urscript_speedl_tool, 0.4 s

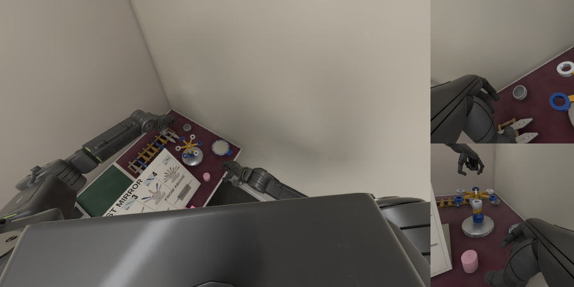R 36 659 208, -56 82 -11, -19 0 98, 28, tips 13 11 105, 12 67 106, 6 36 63, -9 34 56, -18 33 50. L -233 618 429, 1 100 0, -35 0 -94, 29, tips 13 -11 91, 13 -68 92, 6 -37 62, -8 -34 56, -18 -33 50. Base. Head -5 61. Camera 782, 0 87 48, 100 0 0

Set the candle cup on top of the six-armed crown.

speedl(in_tool([0.000, 0.000, 0.000, 0.00, 0.00, 0.00]), a=5) # right
rq_move(167) # right
set_thumb([0.000, 0.000, 0.000]) # right
set_index([0.000, 0.000, 0.000]) # right
set_middle([0.000, 0.000, 0.000]) # right
set_ring([0.000, 0.000, 0.000]) # right
set_little([0.000, 0.000, 0.000]) # right
speedl(in_tool([-0.034, -0.019, 0.002, -0.01, -0.01, -0.41]), a=5) # left
rq_move(163) # left
set_thumb([0.000, 0.000, 0.000]) # left
set_index([0.000, 0.000, 0.000]) # left
set_middle([0.000, 0.000, 0.000]) # left
set_ring([0.000, 0.000, 0.000]) # left
set_little([0.000, 0.000, 0.000]) # left
set_base([0.000, 0.000, 0.000])
set_head([0.00, 0.00])
